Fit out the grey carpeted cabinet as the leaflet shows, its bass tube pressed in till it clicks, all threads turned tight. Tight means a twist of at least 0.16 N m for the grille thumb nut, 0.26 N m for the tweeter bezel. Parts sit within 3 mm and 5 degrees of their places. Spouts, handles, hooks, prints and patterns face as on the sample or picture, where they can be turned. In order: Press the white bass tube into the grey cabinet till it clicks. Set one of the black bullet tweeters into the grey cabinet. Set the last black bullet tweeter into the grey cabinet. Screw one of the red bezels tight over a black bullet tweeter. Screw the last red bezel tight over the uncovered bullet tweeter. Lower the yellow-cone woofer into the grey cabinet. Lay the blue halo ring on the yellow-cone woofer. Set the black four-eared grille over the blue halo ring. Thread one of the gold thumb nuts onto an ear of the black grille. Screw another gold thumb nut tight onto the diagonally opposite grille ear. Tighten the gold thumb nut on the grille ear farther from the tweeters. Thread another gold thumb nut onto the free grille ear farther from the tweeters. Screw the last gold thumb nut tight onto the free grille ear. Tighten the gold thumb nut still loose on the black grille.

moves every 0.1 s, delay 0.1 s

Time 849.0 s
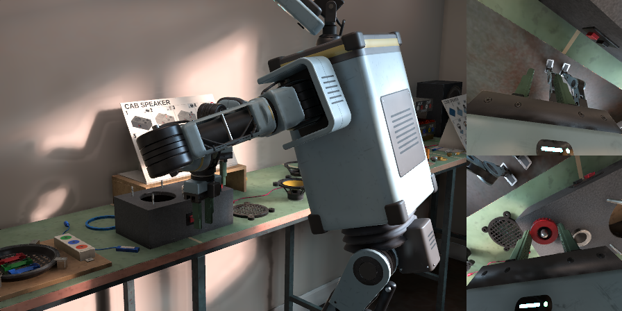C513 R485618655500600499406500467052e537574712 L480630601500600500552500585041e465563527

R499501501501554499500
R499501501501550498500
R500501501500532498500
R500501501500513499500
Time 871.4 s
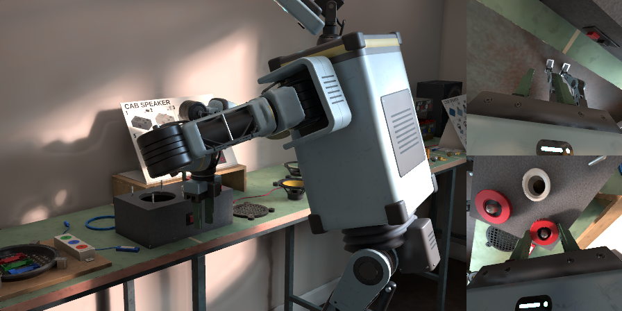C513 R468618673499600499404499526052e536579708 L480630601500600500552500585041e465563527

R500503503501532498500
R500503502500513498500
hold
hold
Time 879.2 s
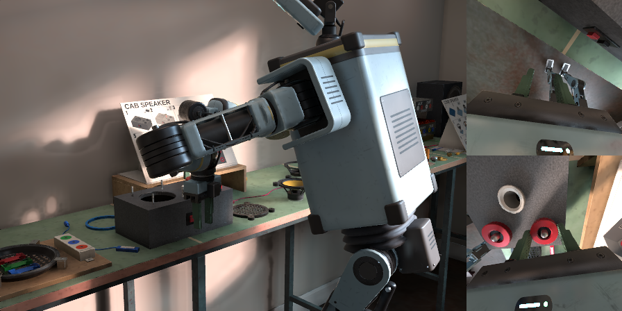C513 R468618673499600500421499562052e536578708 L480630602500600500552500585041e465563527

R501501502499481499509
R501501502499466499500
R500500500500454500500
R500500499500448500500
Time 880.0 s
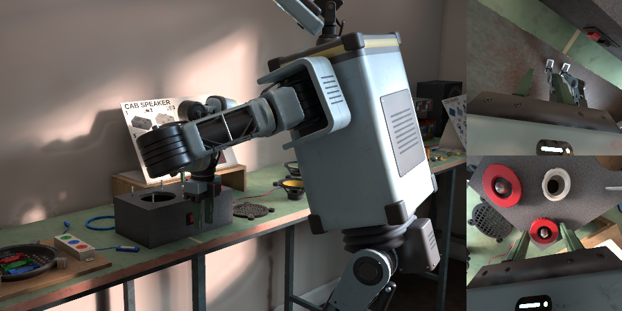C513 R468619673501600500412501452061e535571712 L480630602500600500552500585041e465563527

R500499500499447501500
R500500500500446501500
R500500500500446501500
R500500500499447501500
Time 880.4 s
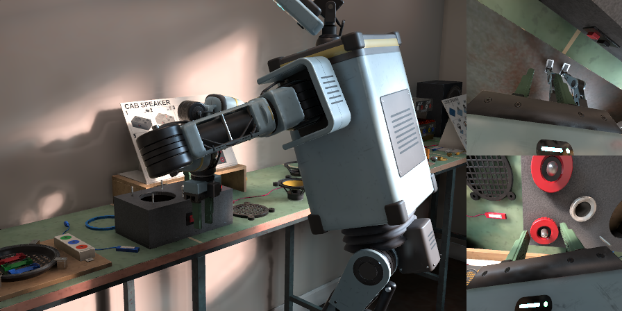C513 R468619673500600500472500404061e535567713 L480630602500600500552500585041e465563527

R500500500499447500500
R500500500499446501500
R500500499499446501500
R500500500500447501500
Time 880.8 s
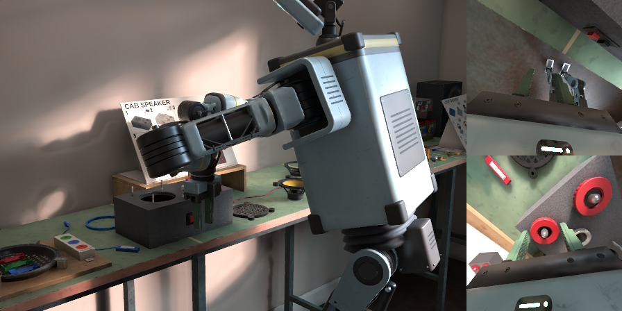C513 R468619673500600499549499413061e534565714 L480630601500600500552500585041e465563527

R500499500500447501500
R500500500500446500500
R500500500499446500500
R500500499499447501500
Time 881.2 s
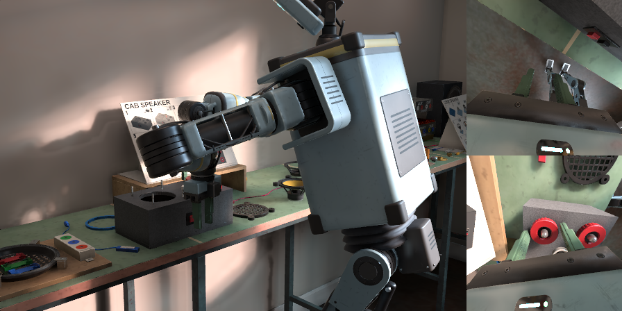C513 R468619674501600500597499474061e534562714 L480630602500600500552500585041e465563527

R500500500499447501500
R500500500500446500500
R500500500500446500500
R500500500499447501500
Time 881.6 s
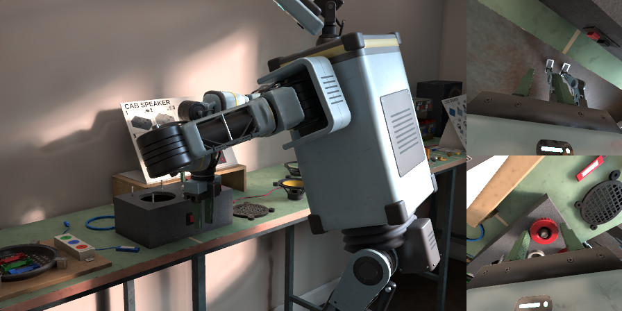C513 R468619673501600500586499551061e533560714 L480630602500600500552500585041e465563527

R500499500499450501500
R500500500500468500500
hold
hold
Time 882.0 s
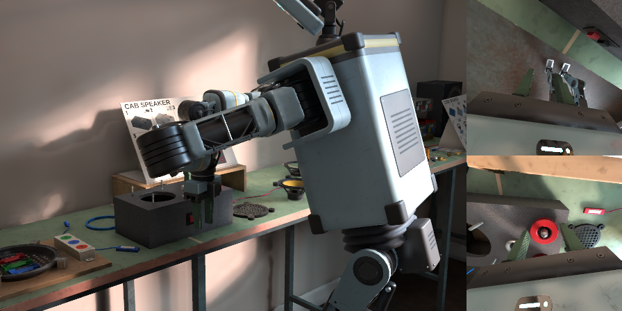C513 R468619673501600500545500589061e533559715 L480630602500600500552500585041e465563527

hold
R500500500500508500497
R500500500500519500496
R500500500500534500500e501506500
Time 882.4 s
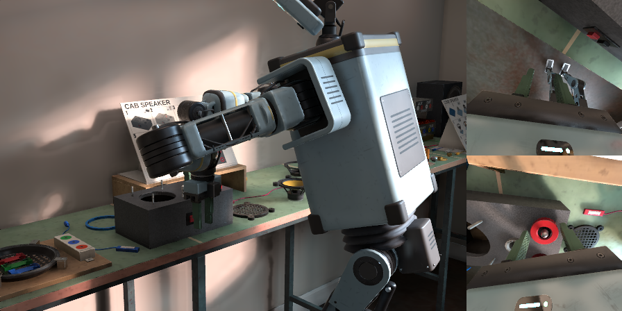C513 R468619673501600500552500585057e533559715 L480630602500600500552500585041e465563527

R500500500500547500497
R500500500500552499500
R500499500501554499497
R500500500501555499500
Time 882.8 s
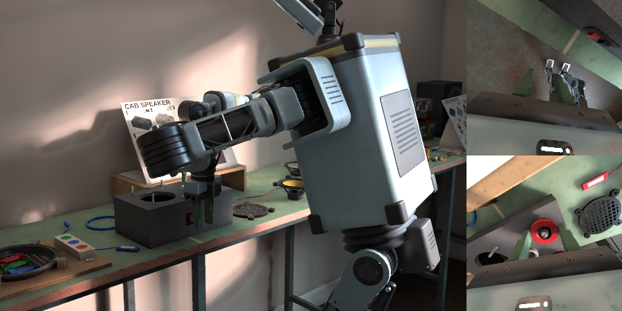C513 R468618674501600500594499534053e534561714 L480630602500600500552500585041e465563527

R500500500500554499500
R500500500500554500500
R500501500501554499500
R500501500501554499500
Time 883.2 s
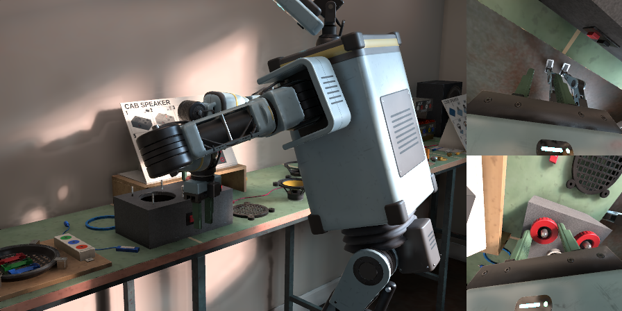C513 R468618673500600500590500456053e534563714 L480630602500600500552500585041e465563527

R500500500501554499500
R500500500500554499500
R500500500500554500500e502510498
R500501500501554500500
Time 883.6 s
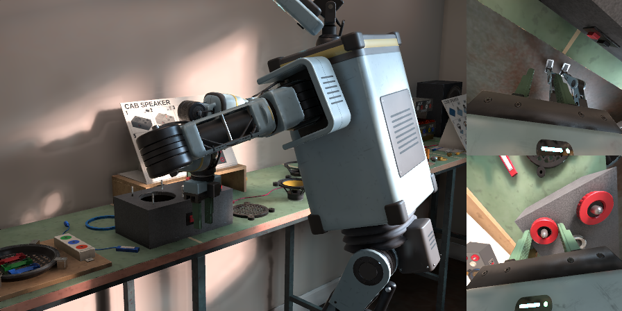C513 R468618673501600499531499405053e535566714 L480630601500600500552500585041e465563527

R500501501501554499500
R500501501500555499500
R500501501500555499500
R500501501501554499500
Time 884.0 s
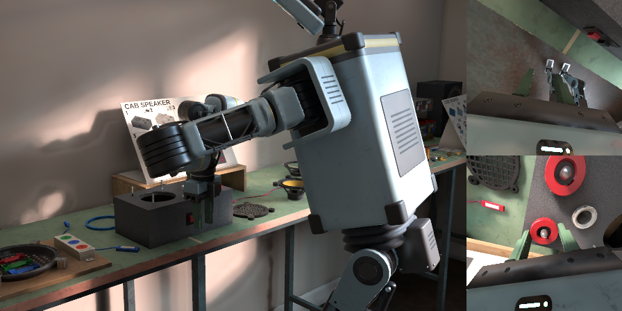C513 R468618673500600499453500412053e535569712 L480630601500600500552500585041e465563527

R500501501501554499500
R500501501501554499500
R500501501501554499500
R500501501501554499500
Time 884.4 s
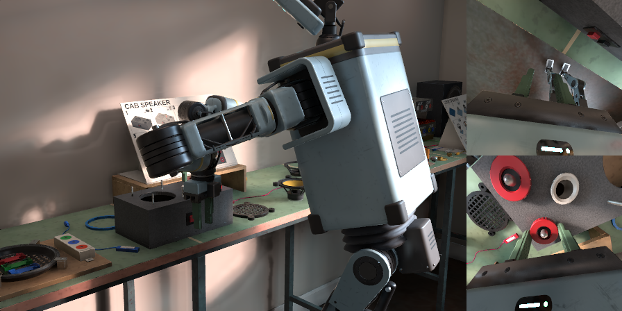C513 R468619673500600500404500472053e535572711 L480630601500600500552500585041e465563527

R500500500501551499500
R500500499500532500500
R500500499500512500500
hold
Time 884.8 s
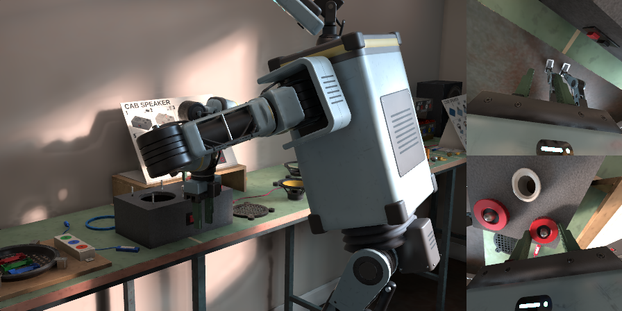C513 R468619674500600500404500529053e536575710 L480630602500600500552500585041e465563527

hold
R500500500500500500490
R500500500500500500490
R500503500500500500490
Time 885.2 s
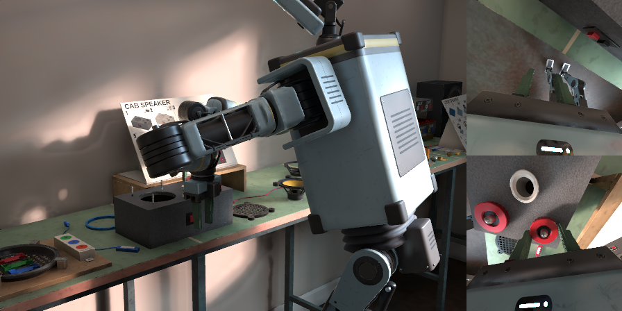C513 R468619674501600500404501530052e536575710 L480630602500600500552500585041e465563527

R500505500500501500500
R500506500500502500500
R500506500500503500500
hold
